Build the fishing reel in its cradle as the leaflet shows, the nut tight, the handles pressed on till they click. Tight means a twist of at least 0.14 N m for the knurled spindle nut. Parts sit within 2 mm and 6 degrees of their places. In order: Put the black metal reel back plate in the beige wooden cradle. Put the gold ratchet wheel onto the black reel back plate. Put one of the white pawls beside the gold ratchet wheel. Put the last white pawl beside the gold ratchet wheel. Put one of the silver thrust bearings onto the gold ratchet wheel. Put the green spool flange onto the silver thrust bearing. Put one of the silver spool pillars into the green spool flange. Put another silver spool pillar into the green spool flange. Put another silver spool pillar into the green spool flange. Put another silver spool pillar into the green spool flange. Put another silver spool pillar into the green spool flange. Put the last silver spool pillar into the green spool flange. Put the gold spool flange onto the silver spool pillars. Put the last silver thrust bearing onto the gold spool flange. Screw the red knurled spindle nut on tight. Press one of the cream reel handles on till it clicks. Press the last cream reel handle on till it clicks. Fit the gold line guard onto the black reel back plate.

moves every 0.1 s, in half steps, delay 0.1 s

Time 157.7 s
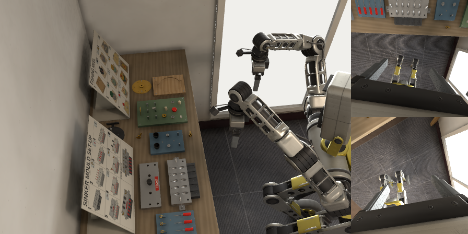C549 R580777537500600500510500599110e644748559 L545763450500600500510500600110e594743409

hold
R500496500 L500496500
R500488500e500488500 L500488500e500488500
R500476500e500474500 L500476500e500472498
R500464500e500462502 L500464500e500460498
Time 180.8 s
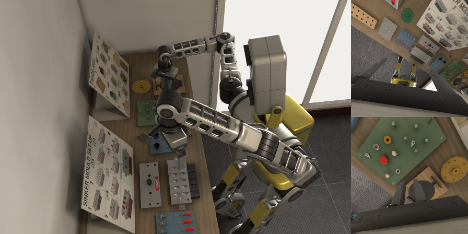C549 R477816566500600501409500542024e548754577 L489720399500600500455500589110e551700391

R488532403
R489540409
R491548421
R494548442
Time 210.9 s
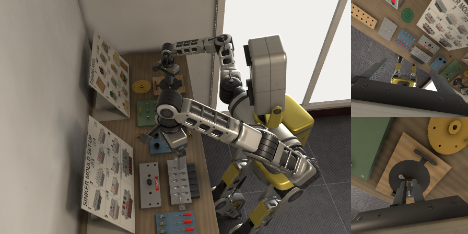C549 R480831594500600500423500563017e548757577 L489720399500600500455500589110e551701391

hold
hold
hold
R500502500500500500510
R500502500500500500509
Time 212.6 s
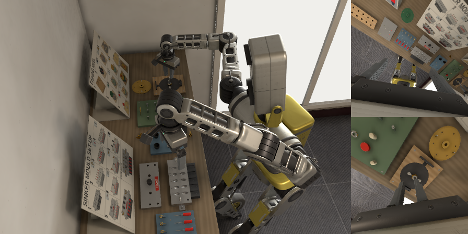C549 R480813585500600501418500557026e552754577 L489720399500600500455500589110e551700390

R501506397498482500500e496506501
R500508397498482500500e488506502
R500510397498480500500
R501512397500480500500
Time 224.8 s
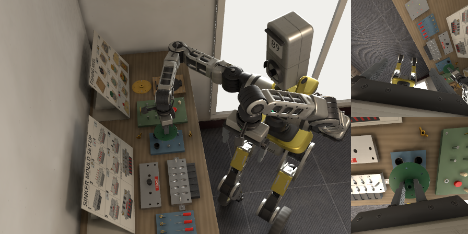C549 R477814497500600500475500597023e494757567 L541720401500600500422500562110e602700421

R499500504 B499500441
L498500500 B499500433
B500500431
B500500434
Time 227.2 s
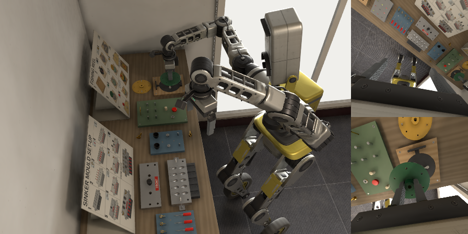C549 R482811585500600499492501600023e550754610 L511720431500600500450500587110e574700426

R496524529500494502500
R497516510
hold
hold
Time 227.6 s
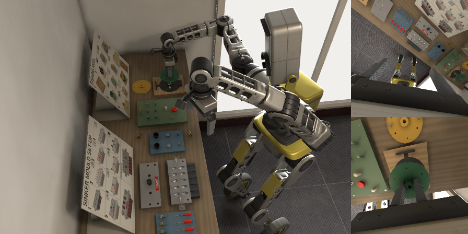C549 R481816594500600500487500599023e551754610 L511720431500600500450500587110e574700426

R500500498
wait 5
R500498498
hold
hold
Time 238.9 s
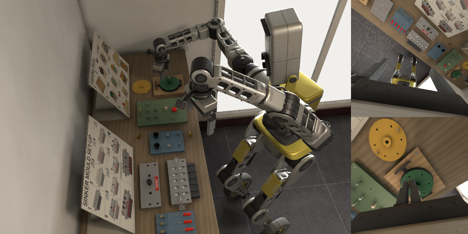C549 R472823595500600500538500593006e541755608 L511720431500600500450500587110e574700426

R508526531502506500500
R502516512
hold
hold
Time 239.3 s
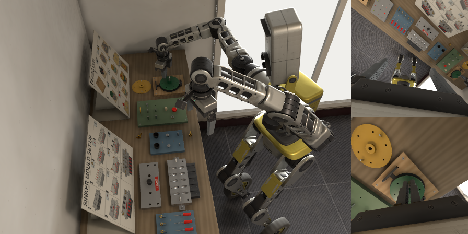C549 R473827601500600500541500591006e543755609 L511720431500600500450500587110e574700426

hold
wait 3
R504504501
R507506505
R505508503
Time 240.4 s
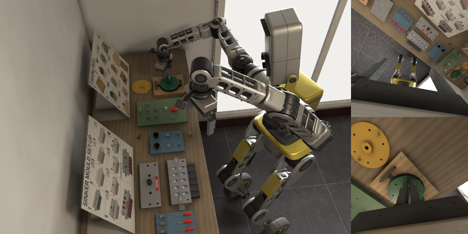C549 R474829602500600500541500591006e544755609 L511720431500600500450500587110e574700426

hold
hold
R500500500500500500510
hold
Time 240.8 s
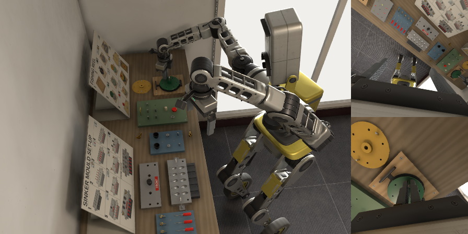C549 R474829602500600500541500591007e544755609 L511720431500600500450500587110e574700426

hold
hold
R500492500
R500478500
R497464496
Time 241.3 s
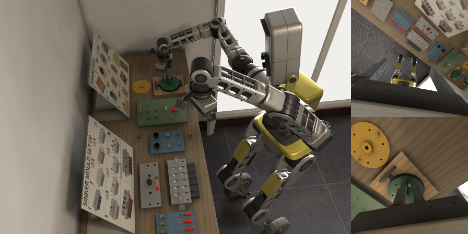C549 R474828602500600500541500591016e544755609 L511720431500600500450500587110e574700426

R495454491
R488458473
R477470449
R464484428
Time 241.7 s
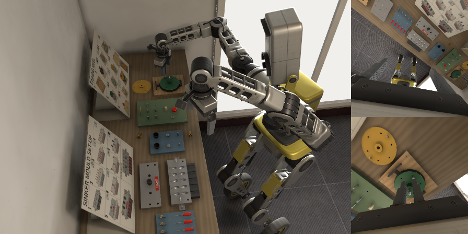C549 R472819598500600500541500591016e544754609 L511720431500600500450500587110e574700426

R458494417
R457500411
R457504409
R457510411
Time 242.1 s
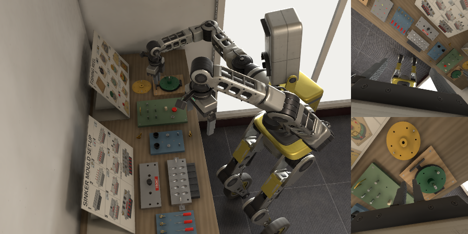C549 R463818579500600500541499591016e533756605 L511720431500600500450500587110e574700426

R457514413
R460520417
R463528424498500500500
R472532443
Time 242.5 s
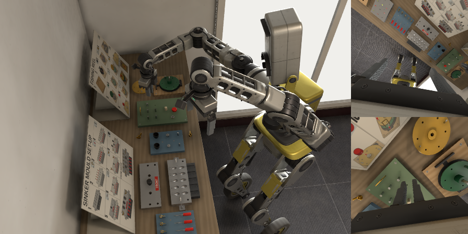C549 R455822561500600500541499591016e519759596 L511720431500600500450500587110e574700426

R485532468
R494522487
hold
R500502500
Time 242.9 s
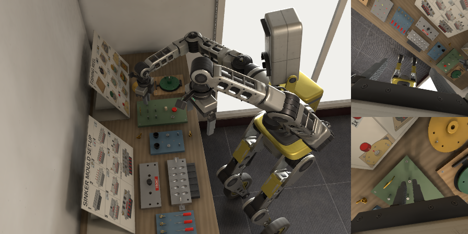C549 R451827555500600500541500591016e513762591 L511720431500600500450500587110e574700426

hold
hold
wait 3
R500504500
R500510502
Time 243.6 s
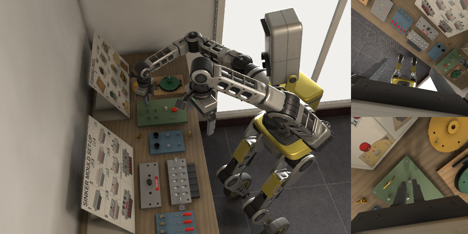C549 R451827555500600500541500591016e513762591 L511720431500600500450500587110e574700426

R500516502
R500518500
R500518500
R500516500e496494499
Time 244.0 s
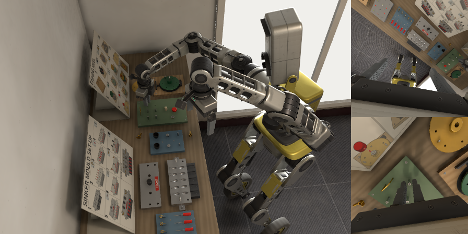C549 R452831555500600500541500591016e513762591 L511720431500600500450500587110e574700426

Re498492498
hold
hold
R500500500500500500484
hold
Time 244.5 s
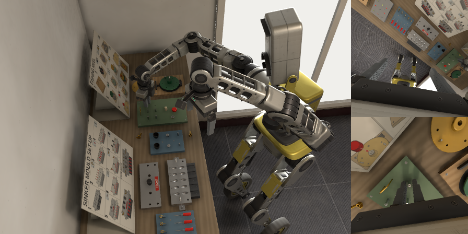C549 R452832555500600500541500591016e512761591 L511720431500600500450500587110e574700426

hold
hold
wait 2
R500494500
R500488500
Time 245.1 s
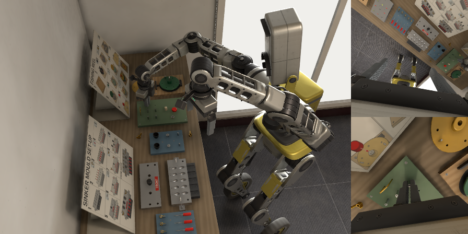C549 R452832555500600500541500591007e512761591 L511720431500600500450500587110e574700426

R503476506
R508464515
R523452535
R538446553
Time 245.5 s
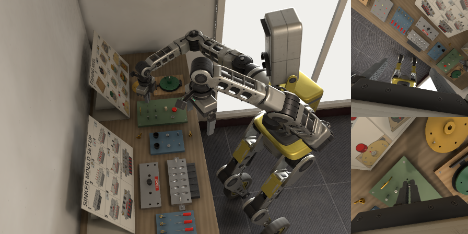C549 R453826557500600500541500591007e514760592 L511720431500600500450500587110e574700426

R546448568
R551454576
R554462579
R556470581
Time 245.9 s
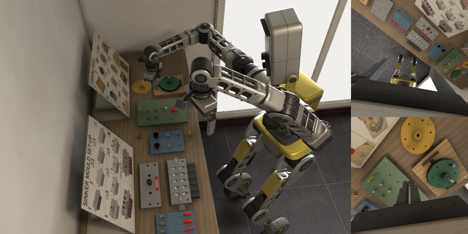C549 R463815572500600500541501591007e527757602 L511720431500600500450500587110e574700426

R556480583
R556490585
R554506581e570496520
R551526576e565500515
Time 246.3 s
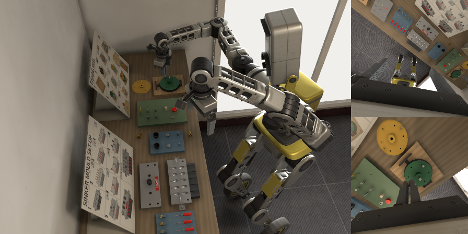C549 R475812590500600499541501591007e543754609 L511720431500600500450500587110e574700426

R539548559
R528562540
R513556520
R505540507
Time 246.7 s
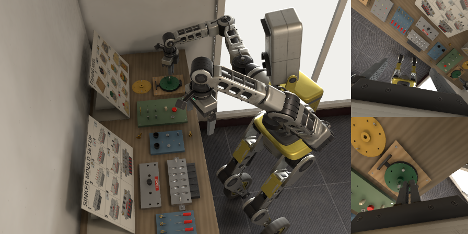C549 R483822602501600499541500591007e553754611 L511720431500600500450500587110e574700426

R500522502
hold
R500500500
hold
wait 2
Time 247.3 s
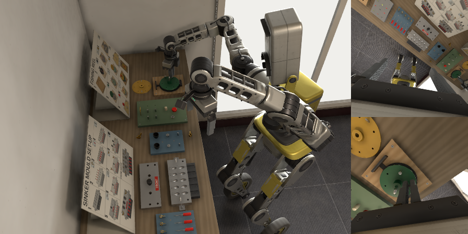C549 R483826602500600500541500591007e553754611 L511720431500600500450500587110e574700426

hold
R505504503
R507508505
R505510503
R502508502
R500508500
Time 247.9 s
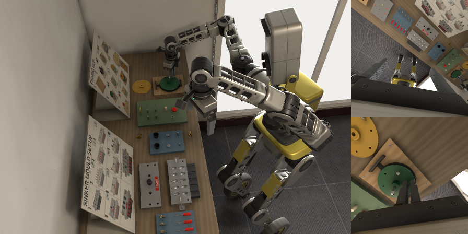C549 R484828603500600500541500591007e553754611 L511720431500600500450500587110e574700426

R500506500
hold
hold
hold
R500500500500500500510
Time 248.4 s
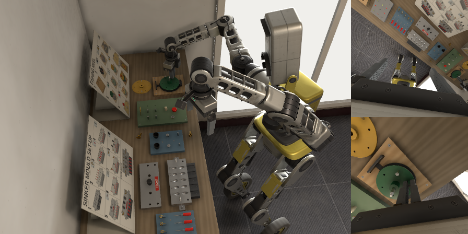C549 R484829603500600500541500591007e553754611 L511720431500600500450500587110e574700426

hold
hold
hold
R500492500
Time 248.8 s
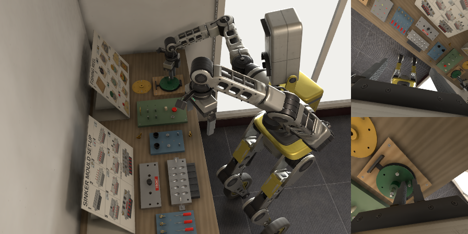C549 R484829603500600500541500591017e553754611 L511720431500600500450500587110e574700426

R500478500
R500460500e506504501
R500444498e508502501
R494448483
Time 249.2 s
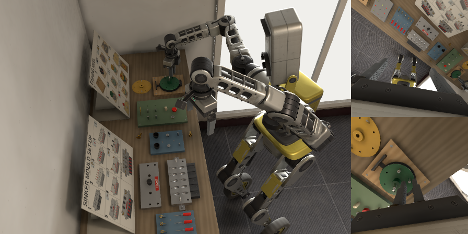C549 R484822603500600500541500591017e554754611 L511720431500600500450500587110e574700426

R484464456
R474480431
R468492416
R465498408
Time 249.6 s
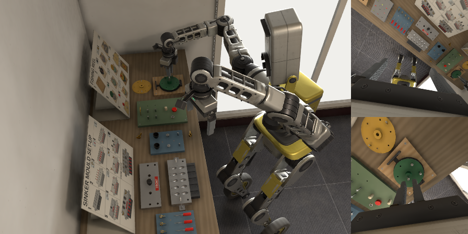C549 R480815592500600500541500591017e551754610 L511720431500600500450500587110e574700427

R464502404
R464508402
R464512404
R464514406
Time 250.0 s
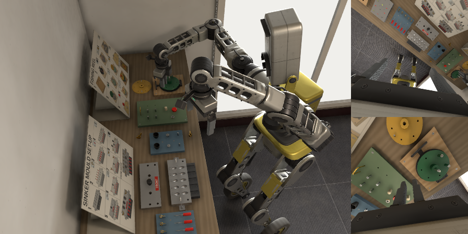C549 R472816571500600500541500591017e537755607 L511720431500600500450500587110e574700427

R464518406
R467526410
R470532417
R477536439
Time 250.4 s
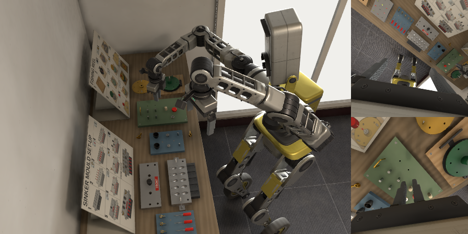C549 R465821551500600500541500591017e522758598 L511720431500600500450500587110e574700427

R487534465
R494524487e487498492
hold
hold
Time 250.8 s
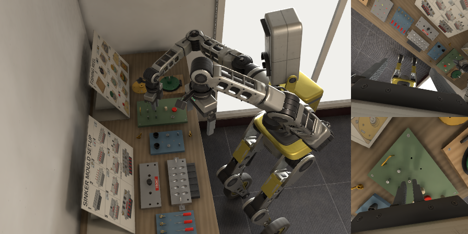C549 R462827544500600500541500591017e515761593 L511720431500600500450500587110e574700427

R500502502
hold
hold
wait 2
R500504500
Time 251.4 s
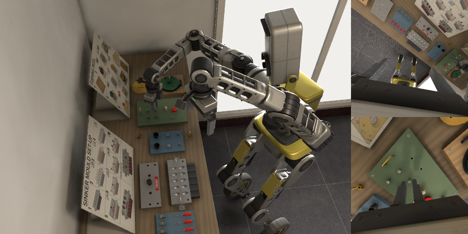C549 R462827544500600500541500591017e515760593 L511720431500600500450500587110e574700426

R500510500
R500516500
R500518500
R500516500
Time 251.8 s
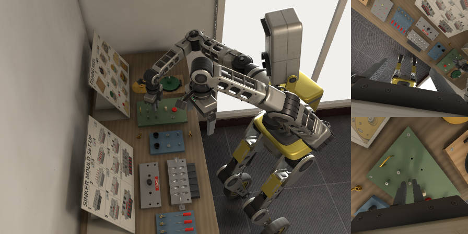C549 R462830544500600500541500591017e515760593 L511720431500600500450500587110e574700426

R500516500
R500510500
hold
hold
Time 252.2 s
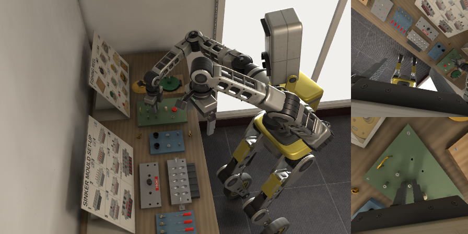C549 R462832545500600500541500591017e514761592 L511720431500600500450500587110e574700426

R500500500500500500483
hold
hold
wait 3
R500494500
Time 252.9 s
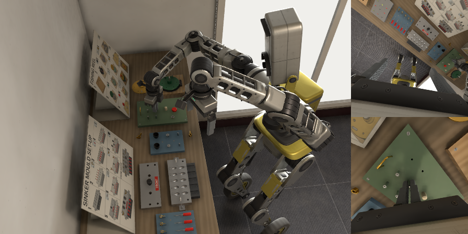C549 R462832545500600500541500591007e514761592 L511720431500600500450500587110e574700426

R500486500
R501474508
R503466522
R507462551
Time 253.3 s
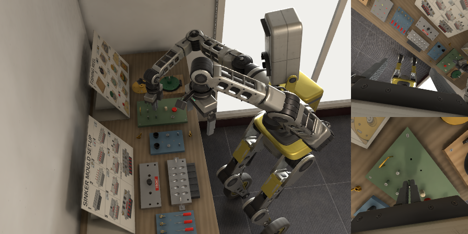C549 R463828546500600500541500591007e515760593 L511720431500600500450500587110e574700426

R511466579
R514474597
R515484603
R515492607
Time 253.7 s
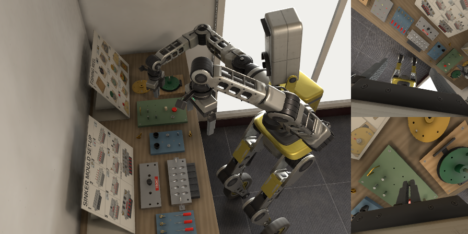C549 R465822563500600499541501591007e524758600 L511720431500600500450500587110e574700426

R515498605
R514506601
R513516591e533500516
R509522561
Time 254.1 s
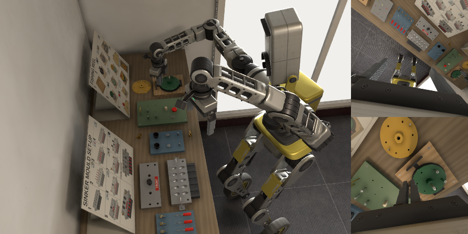C549 R468822586500600499541500591007e535755606 L511720431500600500450500587110e574700426

R504524532
R502516514
R501506504
hold
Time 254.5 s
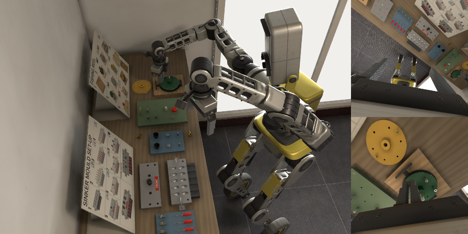C549 R469826592500600500541500591007e538755607 L511720431500600500450500587110e574700426

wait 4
R502506502
R507510505
R505510505
R502508502
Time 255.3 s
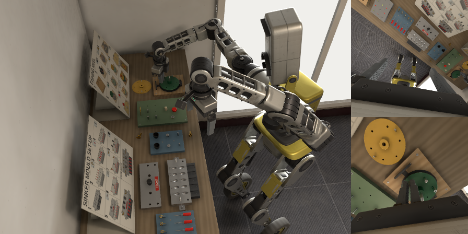C549 R470827593500600500541500591007e538755607 L511720431500600500450500587110e574700426

R500506498
R500506498
hold
hold
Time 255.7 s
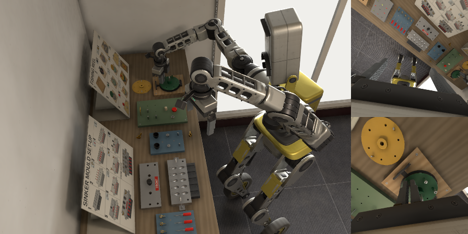C549 R470829593500600500541500591007e538755607 L511720431500600500450500587110e574700426

hold
R500500500500500500510
hold
hold
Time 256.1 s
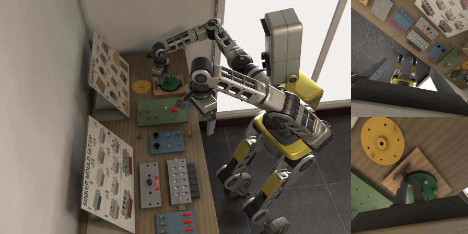C549 R470829593500600500541500591017e538755607 L511720431500600500450500587110e574700426

hold
R500492500
R500478500
R500464498
R497454490500498500500
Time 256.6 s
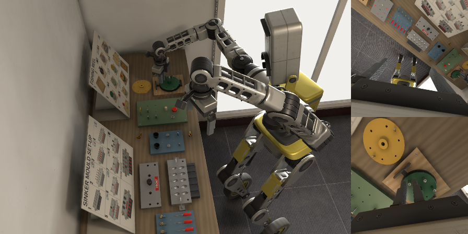C549 R470826593500600500541500591017e539755607 L511720431500600500450500587110e574700426

R490458471500494500500
R480470444500492500500
R471484423500490500500
R468494414500488500500
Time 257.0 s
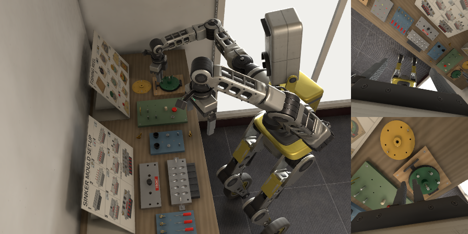C549 R467818584500600500537500593017e537755606 L511720431500600500450500587110e574700426

R467500410500486500500
R469504407500486500500
R466510406500486500500
R467516408500486500500
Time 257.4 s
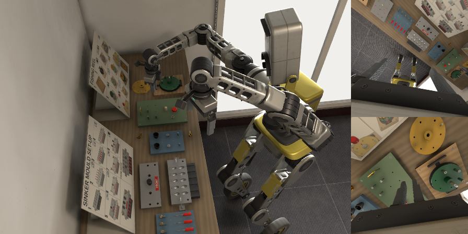C549 R460818564500600500528500596017e525757600 L511720431500600500450500587110e574700426

R470522413500488500500
R473528421500488500500
R479532440500490500500
R487530467500494502500
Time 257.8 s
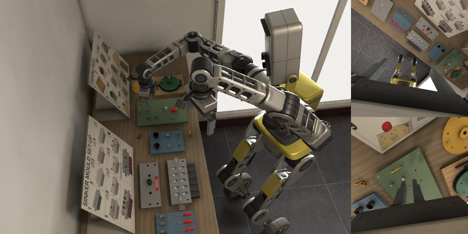C549 R454823546501600500518500598017e512761590 L511720431500600500450500587110e574700426

R494522487e491498491
hold
hold
hold
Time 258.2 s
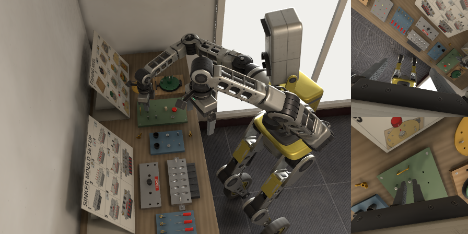C549 R452827543500600501517500599017e509762587 L511720431500600500450500587110e574700426

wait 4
R500506500500498500500
R500510500
R500514500
R500516500
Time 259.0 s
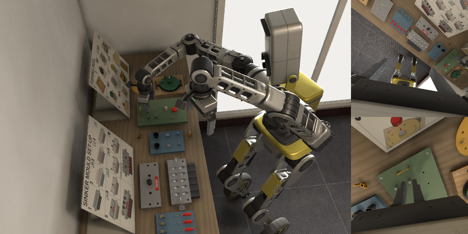C549 R453828543500600500516500599017e509762587 L511720431500600500450500587110e574700426

R500518500
R500518500
hold
hold
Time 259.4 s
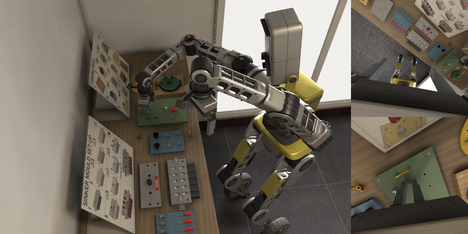C549 R452832543500600500516500599017e509763587 L511720431500600500450500587110e574700426

R500500500
R500500500500500500483
hold
hold
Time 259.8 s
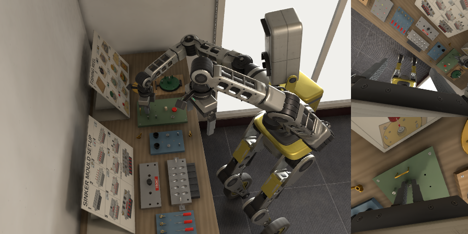C549 R453832543500600500516500599007e509763587 L511720431500600500450500587110e574700426

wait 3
R500494500
R500486502
R505474509
R515466520
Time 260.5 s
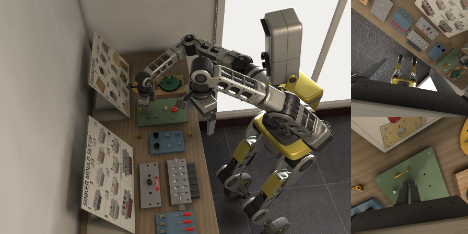C549 R453831544500600500516500599006e509762587 L511720431500600500450500587110e574700426

R533464546
R550468570
R560476582
R565484586
